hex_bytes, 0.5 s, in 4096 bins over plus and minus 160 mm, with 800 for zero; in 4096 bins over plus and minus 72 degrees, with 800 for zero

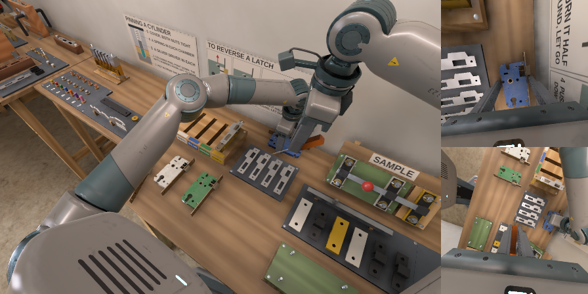R 172 397 328, -8 100 3, 37 0 93, 15. L 243 676 563, 6 99 10, 53 -11 84, 80. Base. Camera 1537, -1 78 63, 100 1 0

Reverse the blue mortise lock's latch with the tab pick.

800800800800800800FF48048038098058028008A3800800800
